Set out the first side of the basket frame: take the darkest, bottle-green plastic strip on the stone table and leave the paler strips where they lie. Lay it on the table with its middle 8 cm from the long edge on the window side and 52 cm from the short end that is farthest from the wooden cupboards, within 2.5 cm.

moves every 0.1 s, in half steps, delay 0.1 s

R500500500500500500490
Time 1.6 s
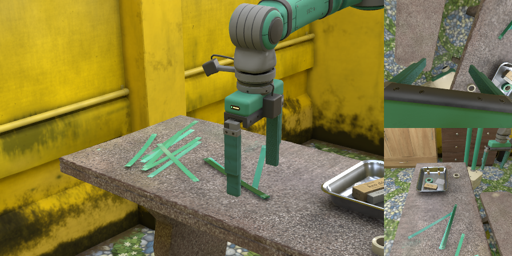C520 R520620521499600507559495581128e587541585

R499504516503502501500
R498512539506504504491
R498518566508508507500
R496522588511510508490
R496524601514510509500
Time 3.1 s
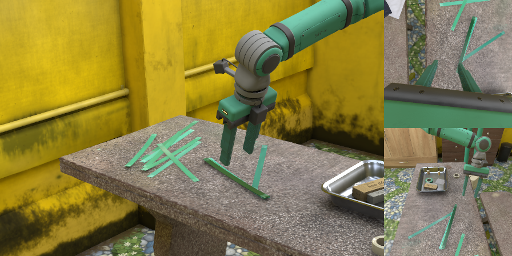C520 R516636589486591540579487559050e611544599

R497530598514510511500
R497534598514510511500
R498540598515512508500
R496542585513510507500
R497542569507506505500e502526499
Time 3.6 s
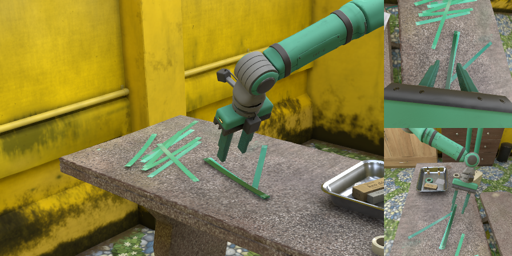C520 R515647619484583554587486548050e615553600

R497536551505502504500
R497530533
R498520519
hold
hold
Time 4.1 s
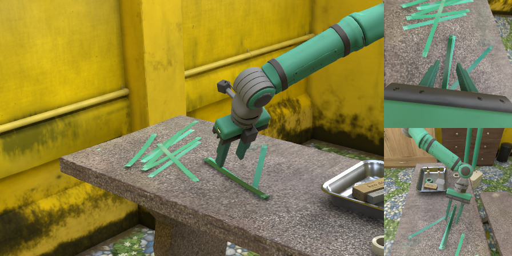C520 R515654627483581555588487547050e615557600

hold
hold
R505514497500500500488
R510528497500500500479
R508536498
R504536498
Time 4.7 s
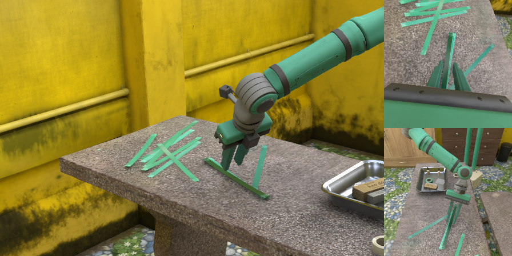C520 R516658627482581555587487547029e615559600

R501528497
R502520499
R502516499
R500510500
R500506500
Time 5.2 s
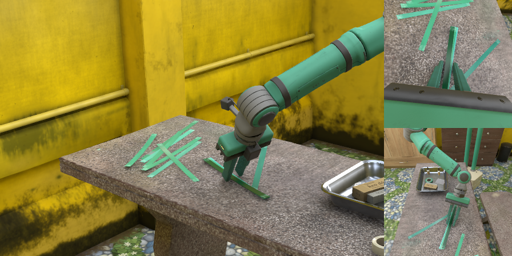C520 R516664626482581556588487547028e615564599

hold
R500506500499500498500
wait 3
R500504500500500500486
hold
hold
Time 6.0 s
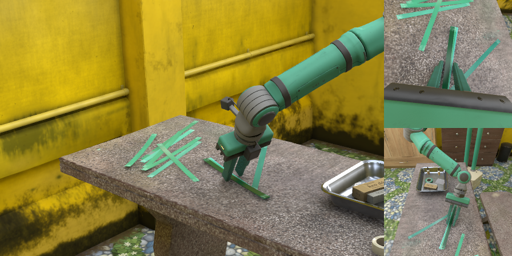C520 R516664626482581555588487547028e615564599

hold
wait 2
R498496501
R501486502
R505472504
R511460508e512468510
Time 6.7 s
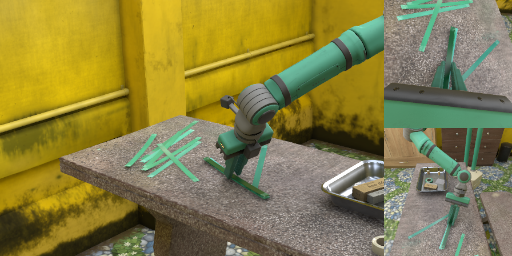C520 R516661627482581555587487547017e616562600

R522460516
R531462520
R521478514
R502492504
hold
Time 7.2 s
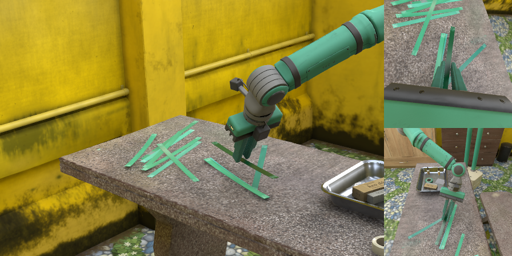C520 R522654631482581555588487547017e622556602

hold
hold
R504500503
R505500504
R502500504
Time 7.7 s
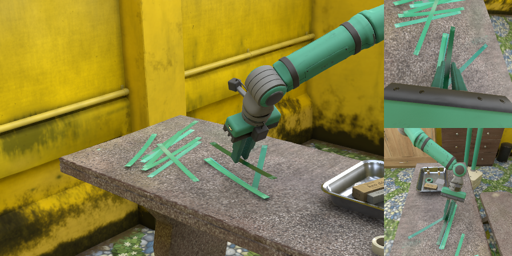C520 R521654630483581555588487547017e621556602

hold
R505498504
R522492516498500501500
R542486530497500504500
R561484540498500505500
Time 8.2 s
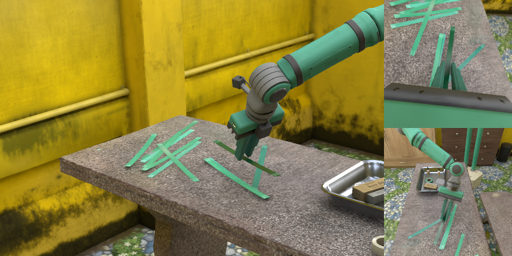C520 R525653633482582555588488547017e624555603

R572488548496500506500
R577492553496500505500e583482513
R577494553496500505500e581482508
R577500553496500506500e581490505
R577510553496500506500
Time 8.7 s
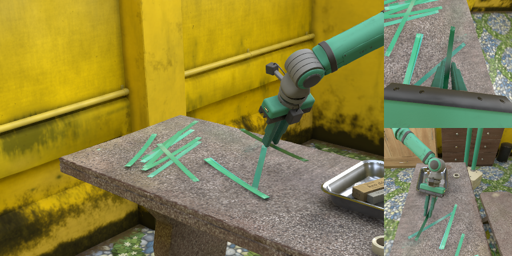C520 R545650647478582552588494547017e646551607

R574518552498500505500
R568528548497500504500
R551538534
R533544521e519522497
R516540514e505522497
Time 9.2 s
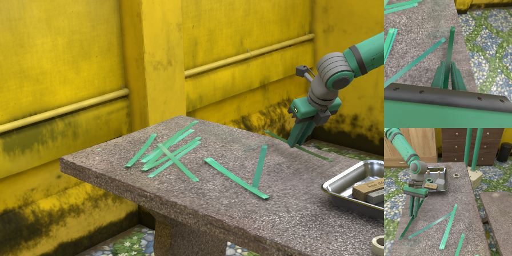C520 R562658659475583550588498547017e664554606

R508532507e501520497
R503522501e499516498
R500512500e499510498
R500506500e500504500
hold
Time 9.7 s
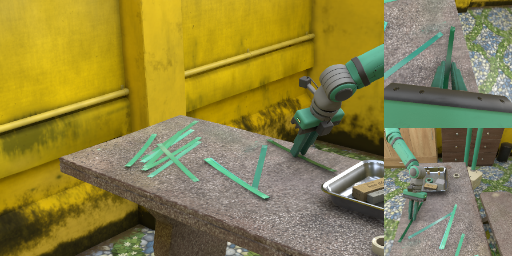C520 R564665661475583550588498547017e664559606

hold
R498500501500500500517
hold
hold
hold
hold
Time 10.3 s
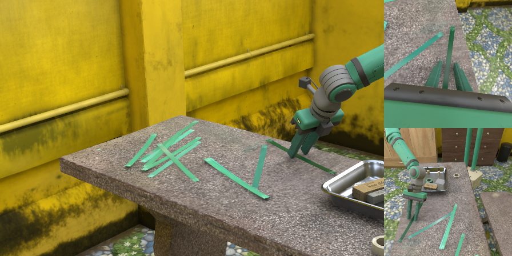C520 R563665661475583550588498547034e664559606

R502490499
R501476497500500500514
R502458495
R504440491500500500514e517454502
R511430486e521444502
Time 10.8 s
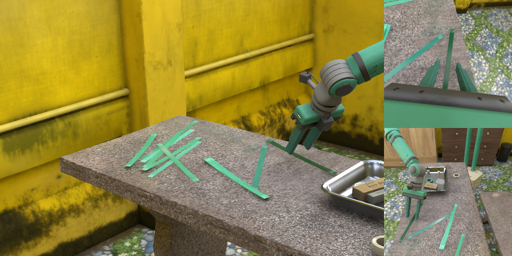C520 R564658660475582551588498547061e667553606

R511430478500500500514e524446499
R515434472e528448497
R517436467500500500514e529450494
R517446467
R514458475
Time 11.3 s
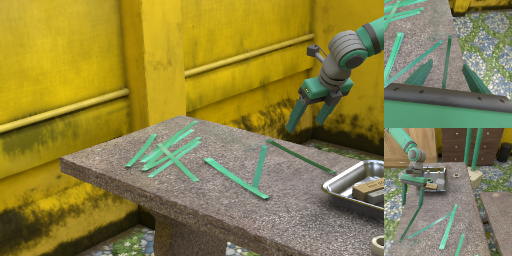C520 R568639652475582551588498547090e674540605

R508476485
R504490494
hold
hold
hold
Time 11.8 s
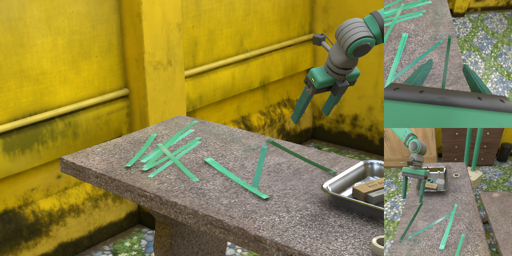C520 R569635649475582551588498547090e676537605

hold
hold
hold
hold
hold
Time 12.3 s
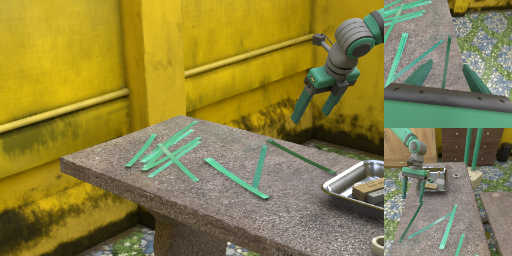C520 R569635649475582551588498547090e676537605

hold
hold
hold
hold
hold
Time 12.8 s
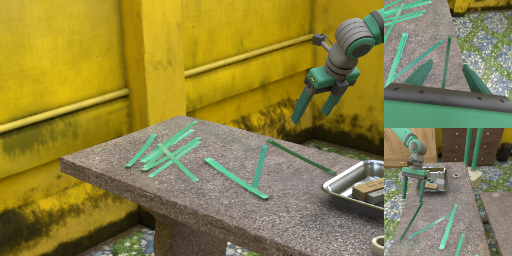C520 R569635649475582551588498547090e676537605

done
